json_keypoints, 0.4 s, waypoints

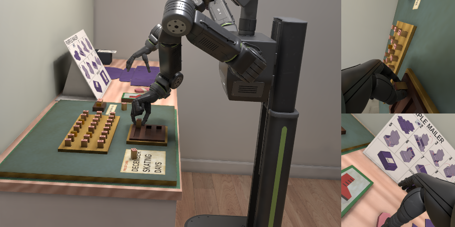R 475 -353 918, 0 0 -100, 100 0 0, 81, tips 13 -10 103, 18 89 104, 3 90 105, -11 90 102, -24 88 86. L 434 204 849, 4 53 -85, -100 -2 -5, 5, tips 12 -28 104, 13 -53 105, 5 -38 53, -8 -35 47, -18 -35 42. Base. Camera 359 1654 1343, -2 -95 -30, -100 0 6
{"right": {"points": [475.3, -353.0, 1038.2, 424.8, -352.8, 918.3, 525.4, -352.8, 918.1], "thumb": [12.5, -10.4, 103.3], "index": [17.7, 89.0, 104.3], "middle": [3.3, 89.6, 105.3], "ring": [-10.5, 89.9, 102.2], "little": [-23.7, 87.8, 85.8]}, "left": {"points": [429.2, 141.3, 950.6, 420.9, 204.1, 847.9, 446.2, 204.6, 849.3], "thumb": [12.4, -27.6, 104.5], "index": [13.0, -53.2, 104.9], "middle": [5.2, -37.9, 52.8], "ring": [-8.0, -35.2, 46.8], "little": [-18.3, -34.7, 42.4]}, "base": [0.0, 0.0, 0.000]}

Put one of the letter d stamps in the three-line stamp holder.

{"right": {"points": [475.3, -353.3, 1038.1, 424.7, -353.0, 918.3, 525.3, -353.0, 918.0]}, "left": {"points": [429.2, 140.3, 949.3, 423.5, 203.2, 846.7, 443.5, 203.6, 847.8], "thumb": [14.2, -38.6, 100.6], "index": [14.8, -41.8, 101.3], "ring": [-8.1, -34.4, 47.4], "little": [-18.0, -34.7, 42.4]}, "base": [0.1, -0.2, 0.000]}
